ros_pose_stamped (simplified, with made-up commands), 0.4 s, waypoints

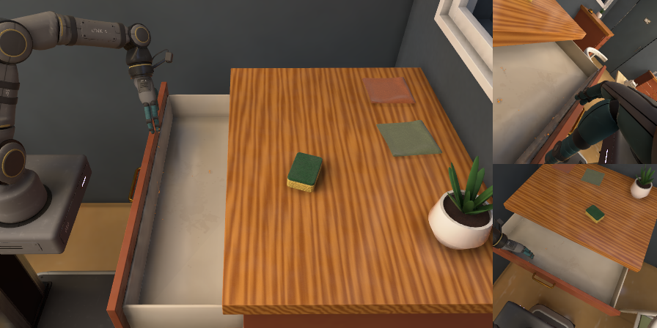R 382 227 189, 9 -2 -100, 12 -99 3, 81, tips 13 -10 103, 18 89 104, 3 90 105. Camera 624 -684 916, 0 71 -71, 100 -1 0
pose: {position: {x: 0.3815, y: 0.2268, z: 0.1894}, orientation: {x: 0.997, y: 0.062, z: 0.046, w: 0.014}}
gripper: {position: 0.0806}
thumb: {thumb_x: 0.0126, thumb_y: -0.0104, thumb_z: 0.1032}
index: {index_x: 0.0178, index_y: 0.0892, index_z: 0.1042}
middle: {middle_x: 0.0035, middle_y: 0.0900, middle_z: 0.1050}

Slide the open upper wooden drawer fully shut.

pose: {position: {x: 0.3123, y: 0.2654, z: 0.1458}, orientation: {x: 0.998, y: -0.041, z: 0.053, w: -0.004}}
thumb: {thumb_x: 0.0124, thumb_y: -0.0103, thumb_z: 0.1032}
index: {index_x: 0.0178, index_y: 0.0891, index_z: 0.1043}
middle: {middle_x: 0.0035, middle_y: 0.0901, middle_z: 0.1049}
